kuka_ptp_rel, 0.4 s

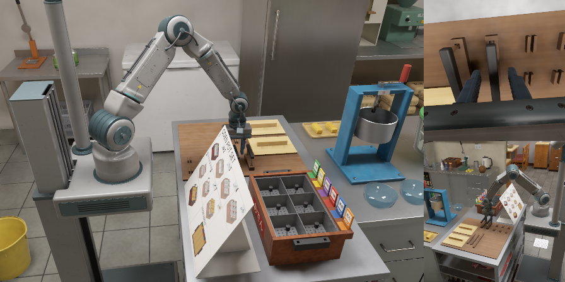R joints -40 41 -25 110 29 34 87, 510 167 74, 0 0 -100, -100 2 0, 42. Torso joints 604. Base. Camera 228 -1004 859, 13 84 -52, 99 -15 1

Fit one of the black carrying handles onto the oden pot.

PTP_REL {A1 -0.02, A2 0.05, A3 -0.01, A4 -0.05, A5 0.00, A6 0.02, A7 0.04}
GRIP(0.3)
